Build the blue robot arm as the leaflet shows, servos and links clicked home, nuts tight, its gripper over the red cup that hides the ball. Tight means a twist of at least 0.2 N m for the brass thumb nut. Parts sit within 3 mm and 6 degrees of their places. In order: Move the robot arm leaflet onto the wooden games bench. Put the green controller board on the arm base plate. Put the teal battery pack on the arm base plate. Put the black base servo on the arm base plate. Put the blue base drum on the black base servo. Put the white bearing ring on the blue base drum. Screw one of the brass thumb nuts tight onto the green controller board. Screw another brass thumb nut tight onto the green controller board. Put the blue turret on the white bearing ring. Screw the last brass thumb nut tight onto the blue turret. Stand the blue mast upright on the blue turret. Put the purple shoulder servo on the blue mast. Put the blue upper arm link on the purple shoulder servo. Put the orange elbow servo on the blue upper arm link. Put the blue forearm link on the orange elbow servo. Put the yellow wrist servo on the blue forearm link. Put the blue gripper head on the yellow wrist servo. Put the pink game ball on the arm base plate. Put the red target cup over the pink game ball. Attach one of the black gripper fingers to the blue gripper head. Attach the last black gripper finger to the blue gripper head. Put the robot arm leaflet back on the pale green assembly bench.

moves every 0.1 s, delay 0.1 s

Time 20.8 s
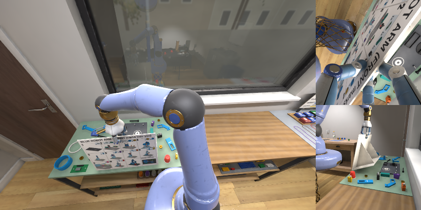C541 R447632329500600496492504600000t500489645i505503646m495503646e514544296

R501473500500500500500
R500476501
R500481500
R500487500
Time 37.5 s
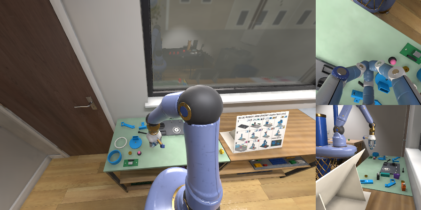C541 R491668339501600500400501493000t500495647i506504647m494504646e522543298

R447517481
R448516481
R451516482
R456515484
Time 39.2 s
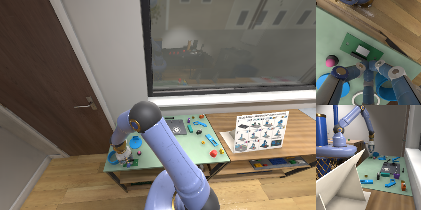C541 R447688323500600500400500493000t500492647i507504647m492504647e491559304

Rt500495499
Rt500495499
Rt500494499
Rt500493500
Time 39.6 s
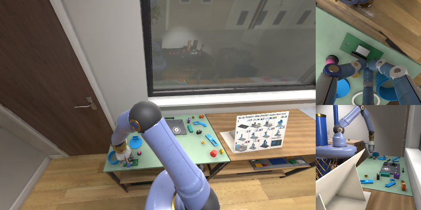C541 R447688323500600500400500493004t500487645i507504647m492504647e491559304

Rt500492501
Rt500490501
Rt500490501
Rt500490501
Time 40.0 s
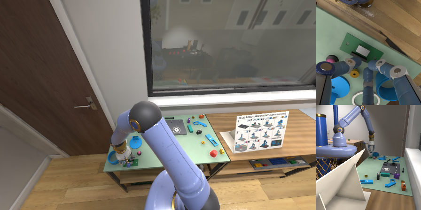C541 R447688323500600500400500493011t500476646i507504647m492504647e491559304

Rt500489501
Rt500489501
Rt500489500
Rt500490500
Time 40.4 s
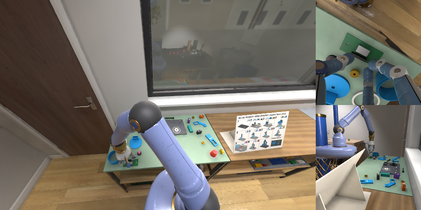C541 R447688323500600500400500493020t500462647i507504647m492504647e491559304

Rt500491499
hold
R500501500
R499510499
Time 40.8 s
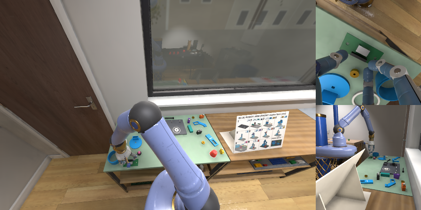C541 R447688323500600500400500493027t500452647i507504647m492504647e491559304

R497520499500501500500
R497524499
R498523499
R499518499
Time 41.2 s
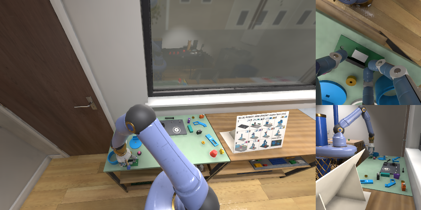C541 R446696323500600500400500494027t500452646i507504647m492504647e487564306

R500513499
R501507500
hold
hold
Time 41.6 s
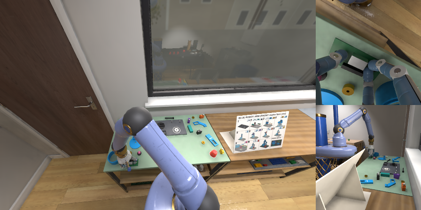C541 R446701323500600500400500493027t500452646i507504647m492504647e484568307

hold
hold
hold
R499499499
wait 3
R500501500
hold
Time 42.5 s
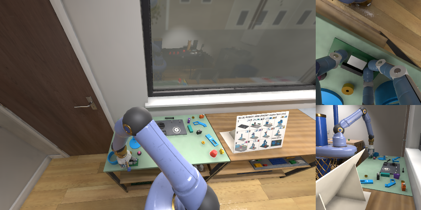C541 R446701322500600500400500493027t500452646i507504647m492504647e484568307

hold
hold
R501501500
hold
R500501500
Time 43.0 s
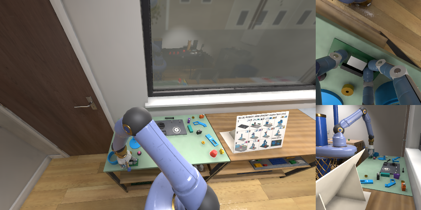C541 R446702322500600500400500493027t500452646i507504647m492504647e483568307

hold
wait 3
R500501500
hold
hold
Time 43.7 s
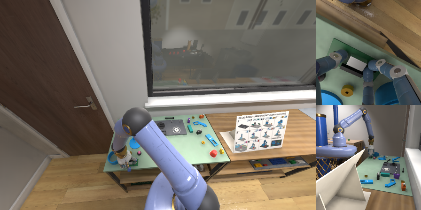C541 R446702323500600500400500493027t500452646i507504646m492504646e483569307

Rt500510500i495497496m505497496
Rt500509501
Rt500509501m505498497
Rt500508501i496499498
Rt500509501
